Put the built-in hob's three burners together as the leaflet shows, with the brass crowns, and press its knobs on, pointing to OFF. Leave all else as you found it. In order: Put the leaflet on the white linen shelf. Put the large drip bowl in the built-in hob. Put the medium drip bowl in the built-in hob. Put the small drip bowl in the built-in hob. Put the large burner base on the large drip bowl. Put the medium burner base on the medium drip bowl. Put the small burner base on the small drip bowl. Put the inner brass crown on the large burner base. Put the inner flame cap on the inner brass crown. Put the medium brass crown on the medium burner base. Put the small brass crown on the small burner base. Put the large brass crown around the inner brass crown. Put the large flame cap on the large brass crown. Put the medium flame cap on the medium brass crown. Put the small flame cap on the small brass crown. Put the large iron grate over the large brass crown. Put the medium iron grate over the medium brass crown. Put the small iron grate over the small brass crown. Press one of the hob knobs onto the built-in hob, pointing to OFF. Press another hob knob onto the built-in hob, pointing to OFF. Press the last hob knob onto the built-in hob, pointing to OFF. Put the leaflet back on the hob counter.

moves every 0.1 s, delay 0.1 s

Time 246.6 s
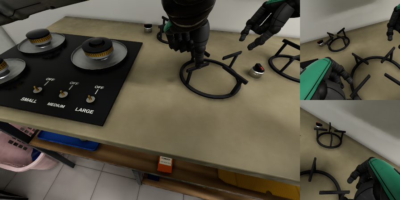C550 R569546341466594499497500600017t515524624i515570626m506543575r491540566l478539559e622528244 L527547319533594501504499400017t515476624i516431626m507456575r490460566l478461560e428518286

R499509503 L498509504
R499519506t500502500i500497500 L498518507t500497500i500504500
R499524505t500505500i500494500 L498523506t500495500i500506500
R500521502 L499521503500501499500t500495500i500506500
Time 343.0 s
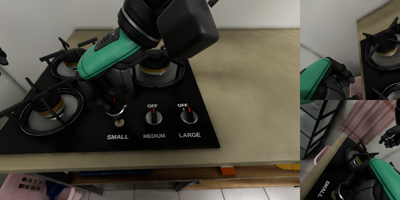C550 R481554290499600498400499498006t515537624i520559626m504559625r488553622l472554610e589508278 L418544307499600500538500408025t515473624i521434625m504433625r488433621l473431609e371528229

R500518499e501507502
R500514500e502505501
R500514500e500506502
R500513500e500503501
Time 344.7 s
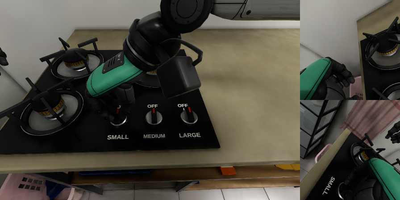C550 R481560290499600498400499498007t516537625i521559626m505559626r488553622l472554610e589510279 L418544307499600500538500408025t515473624i521434625m504433625r488433621l473431609e371528229

R500499500t500506498i500497499m500498499 L502482501501500492500t500508500i500491500m500492500r500492500l500491500
Rt500499500i500501500m500501500r500501500l500501500 L504473502501499488500t500512500i500488500m500488500r500488500l500488500
Rt500499500i500501500m500501500r500502500l500502500 L505466503501499484500
Rt500498500i500502500m500502500r500503500l500503500 L505462504501499483500i500495500l500495500
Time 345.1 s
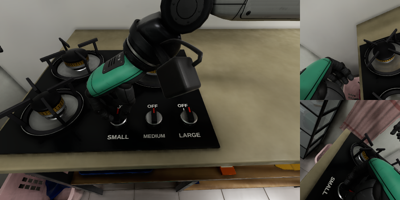C550 R481560290499600498400499498010t516535625i521561626m505561626r488554622l472555610e589510279 L420533309516599501539494408046t515484624i521423625m504422625r488422621l473420609e372528231

R500499499t500498500i500502500m500502500r500503500l500503500 L505462504501498482500e502495510
R500490499t500494500i500505500m500505500r500507500l500507500 L505462504501497482500e503494511
R501479499499500500500t499498500i500501500m500502500l500507500 L505461504502497482500e503495511
R503467501498502500500t499494499i500505499m500506499r500510500l499511500 L506461503502497482500e504495512
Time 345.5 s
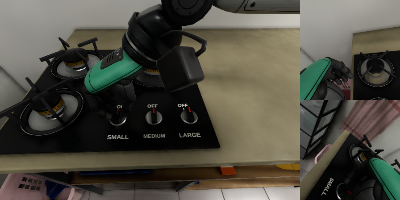C550 R481555289499600498400499498018t516531625i521564626m505564626r488560622l472562610e589509278 L423516311541591504539486409049t515485624i521421625m504421625r488420621l473418609e373525236

R506460503497505499500t499490499i500509499m500510499r500512500l499513500 L506462503501497483500e504495513
R511458505495508498500t500485500i500514500m500515500r500513500l499516500 L506462504501497483500
R516463507492511497500t500487500i500512500r500513500l501513500e505487491 L506463504501496483500
R518470509490513497500e507488490 L506462504502495482500
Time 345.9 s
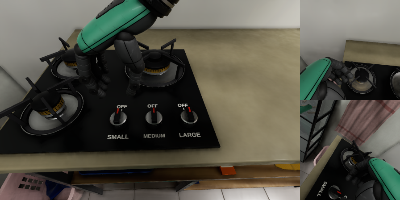C550 R487536292500599488401502512047t515517624i522578626m504579626r488577622l472581610e591503275 L427497313565575508539476411049t515485624i521421625m504421625r488420621l473418609e376523242

R518476509490514498500t500496500 L506462503502495482500
R518478508491514499500 L506463503501495483500
R518478509491514499500 L507463503501495483500
R519479509490514499500 L507463503502494483500
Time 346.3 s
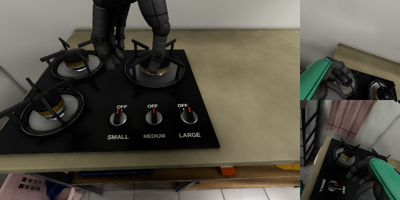C550 R494528295498597476405505529050t515514624i522579625m504580626r488579622l473582610e594501271 L430483314580559514539468414049t515485624i521421625m504421625r488420621l473418609e378519247

R519479509490515500500 L506463503502493483500
R519478509490515500500 L506463503501493483500
R519478508491514500500e508495490 L507463503501493483500
R519479508491514501500e508494489 L508464503501493484500
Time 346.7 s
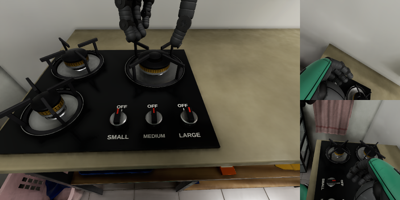C550 R502519298491592463413511548050t515514624i522579625m504580626r488579622l473582610e598499267 L433466316590537524539460417049t515485624i521421625m504421625r488420621l473418609e382515252

R519479508491515502500 L507466502502493485500
R519479508491515502500 L506472502502494488500
R519479508491515503500 L504480501501496491500e503493501
R519479509491515503500 L502490501500498495500
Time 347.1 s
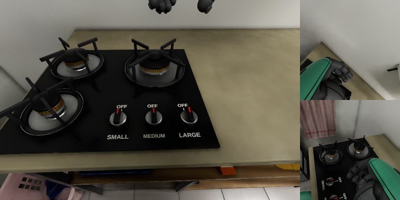C550 R510509302478586454425515565050t515514624i522579625m504580626r488579622l473582610e602498263 L436453318592520532538454420049t515485624i521421625m504421625r488420621l473418609e384511254

R519479508491515504500
R519479507491515504500
R520478507492515504500e508504494
R520479507492515505500 L500499499
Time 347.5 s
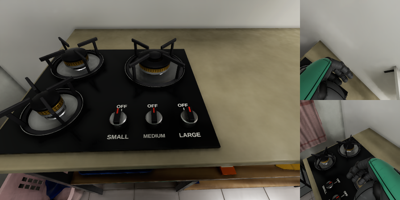C550 R518500305462578450441521578050t515514624i522579625m504580626r488579622l473582610e606499260 L436452318593519533538453420049t515485624i521421625m504421625r488420621l473418609e384511254

R520480508492515505500
R520480507493515505500
R520479507493516506500e508505492
R520479506493516507500e507505494
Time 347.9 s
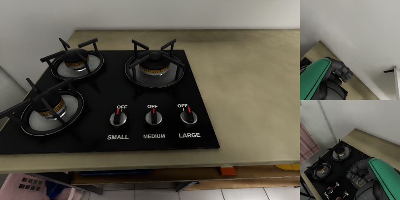C550 R526491308444568453458525587050t515514624i522579625m504580626r488579622l473582610e609501256 L436452318593519533538453420049t515485624i521421625m504421625r488420621l473418609e384511254

R520479506494516507500
R519479506494516507500
R519479506494516507500
R519479506495516507500e505504495
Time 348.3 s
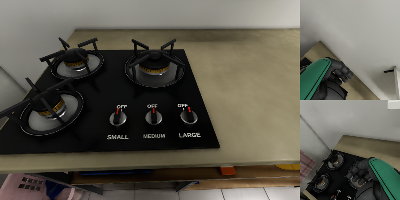C550 R534481312427557463477531592050t515514624i522579625m504580626r488579622l473582610e612502253 L436452318593519533538454420049t515485624i521421625m504421625r488420621l473418609e384511254

R519479505495517507500
R520480506495517508500
R520479505497517508500
R519480505497516508500
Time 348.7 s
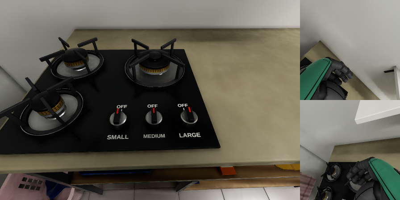C550 R542472315414546480497535594050t515514624i522579625m504580626r488579622l473582610e614503249 L436452318593519533538454420049t515485624i521421625m504421625r488420621l473418609e384511254

R518479504497517509500e504503495
R518479505497517509500
R518480506498517508500 L500500500
R518479505498517509500e502500497
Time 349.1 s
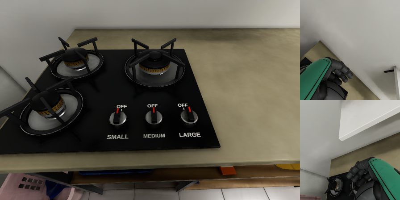C550 R550463318406534501515540591050t515514624i522579625m504580626r488579622l473582610e616503246 L436452318593519533538453420049t515485624i521421625m504421625r488420621l473418609e384510254

R518480504498517509500
R517481504499517508500
R515481504500516508500e501501498
R512485503500513507500
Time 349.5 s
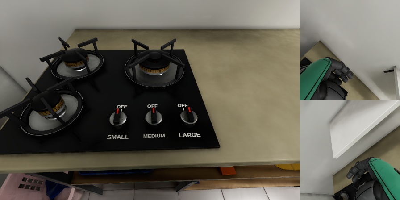C550 R558453321406520527533545583050t515514624i522579625m504580626r488579622l473582610e617504245 L436452318593519533538454420049t515485624i521421625m504421625r488420621l473418609e384511254

R509490503500509505500
R505494501500505502500
hold
hold
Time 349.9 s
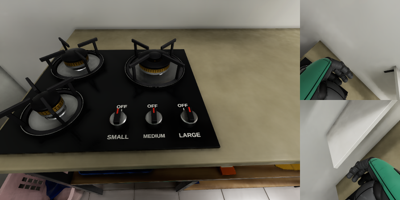C550 R560451322407518533537546581050t515514624i522579625m504580626r488579622l473582610e617503245 L436452318593519533538454420049t515485624i521421625m504421625r488420621l473418609e384511254

R499500500
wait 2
R500500500 L500500500
hold
R500500500
R500500500e502498496 L500501500e497499496
Re504496494 Le496498493
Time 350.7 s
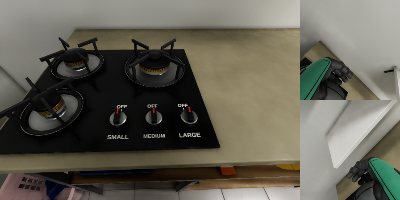C550 R560452322407518532537546581050t515514624i522579625m504580626r488579622l473582610e617504245 L436453318593519533538453420049t515485624i521421625m504421625r488420621l473418609e384511254

R500500499
Re504496493 Le495496492
Re504494492 Le495496490
Re504491490 Le494493488
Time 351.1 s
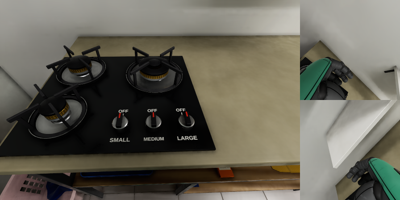C548 R559458325407518532537545581050t515514624i522579625m504580626r488579622l473582610e618508245 L436459321593519533538454420049t515485624i521421625m504421625r488420621l473418609e382516253

Re505493490 Le494494488
R500500500e504492490 Le495493488
Re505490488 L500500500e494492486
Re505490488 Le494492485
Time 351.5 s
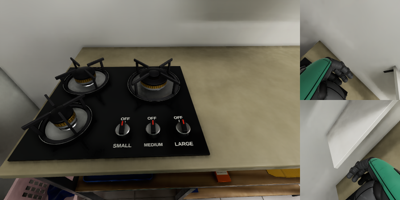C546 R559468330407518532537545581050t515514624i522579625m504580626r488579622l473582610e620514245 L436469326593519533538453420049t515485624i521421625m504421625r488420621l473418609e379523252

Re505487487 L500499500e494488483
Re504488487 Le494489482
Re504487487 Le494487482
Re504487487 Le495487482
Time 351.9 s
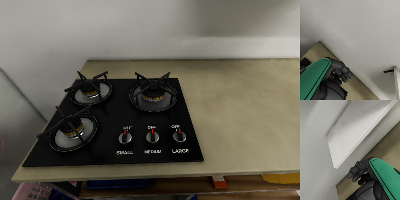C543 R559477334407518532537545581050t515514624i522579625m504580626r488579622l473582610e622518244 L436478330593519533538453420049t515485624i521421625m504421625r488420621l473418609e377527249

Re504484486 Le495484480
Re504483485 Le495483479
Re503483486 Le495482479
Re503484487 Le496482481
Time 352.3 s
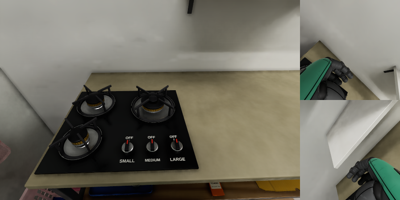C540 R559489340407518532537545581050t515514624i522579625m504580626r488579622l473582610e623523243 L436491336593518532537454420049t515485624i521421625m504421625r488420621l473418609e374532246

R500501501e503483488 Le496481482
Re502481488 Le497479481
R500499500e502481488 L499500500e497478482
Re502482489 L499500500e497479484
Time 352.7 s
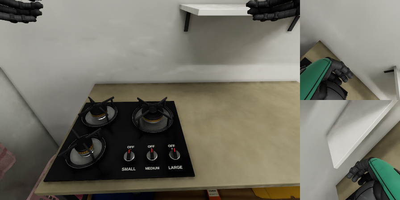C537 R559501345407518532537545581050t515514624i522579625m504580626r488579622l473582610e624527243 L436503341593519532537453420049t515485624i521421625m504421625r488420621l473418609e373535243

Re502484490 L500500500500499501500e498481486
R500500501499501501500e502484491 Le498482487
Re501483491 Le498481487
R500500500500500500500e501484492 Le499481488
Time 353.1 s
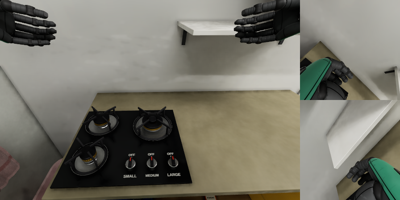C535 R559511349407518533537546581050t515514624i522579625m504580626r488579622l473582610e625530242 L436513345592519533538454420049t515485624i521421625m504421625r488420621l473418609e372537241

Re501485492 L499499500e499482489
Re501484493 L499499500e499482490
R500499500e501483493 Le499482490
Re501483493 Le499481490
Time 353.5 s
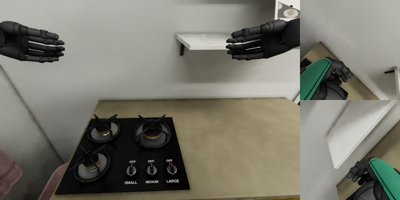C534 R559520352407518533537546581050t515514624i522579625m504580626r488579622l473582610e625533243 L435522348593519533538454420049t515485624i521421625m504421625r488420621l473418609e371538240

Re501483494 Le499480491
Re501483494 Le499481492
Re501483495 Le499482493
R500499500e501483495 Le500482493
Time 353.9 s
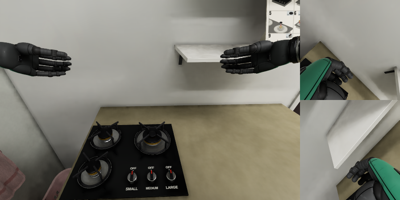C532 R559529354407518532537546581050t515514624i522579625m504580626r488579622l473582610e626534243 L435531350593519533538453420049t515485624i521421625m504421625r488420621l473418609e371539239

Re501483495 Le500481493
Re501482495 Le500480494
Re500481496 Le500480494
R500500500e500481496 Le500480495
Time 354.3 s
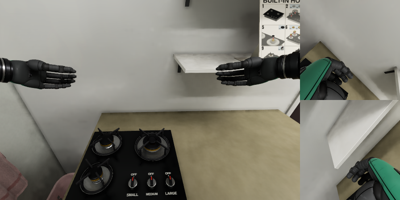C531 R559539356407518532537546581050t515514624i522579625m504580626r488579622l473582610e626536243 L435540352593519533538454420049t515485624i521421625m504421625r488420621l473418609e371541239

Re500481497 Le500480496
R500500500e500484498 L499499500e500483497
R500499500e500487498 Le500486498
Re500489499 Le500489498
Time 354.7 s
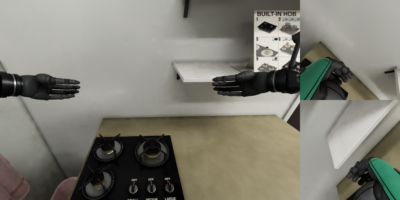C530 R559548358407518532537546581050t515514624i522579625m504580626r488579622l473582610e626538243 L435549354593519533538453420049t515485624i521421625m504421625r488420621l473418609e371542239

Re500490499 Le500490499
Re500491499 Le500491499
Re500493500 L500499500e500492499
R500499500e500494500 Le500493500
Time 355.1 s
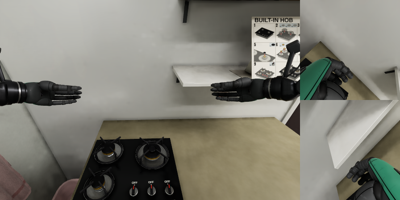C530 R559552358407518532537546581050t515514624i522579625m504580626r488579622l473582610e626538243 L435553354593519533538453420049t515485624i521421625m504421625r488420621l473418609e371542239

Re500495500
hold
R500499500
hold
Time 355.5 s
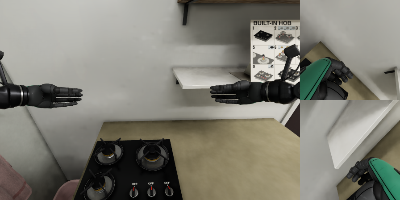C530 R559553358407518532537546581050t515514624i522579625m504580626r488579622l473582610e626538244 L435555354593519533538453420049t515485624i521421625m504421625r488420621l473418609e371542239

hold
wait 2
B500499500
B500496500
B500491500
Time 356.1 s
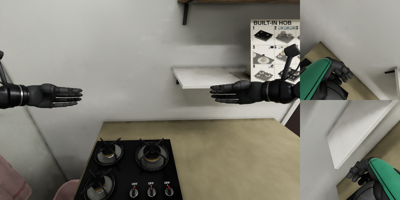C530 R559553358407518532537546581050t515514624i522579625m504580626r488579622l473582610e626538244 L435554354593519533538453420049t515485624i521421625m504421625r488420621l473418609e371542239

B500486500
R503500500500500501500 B501481500
B501477500
B501473500
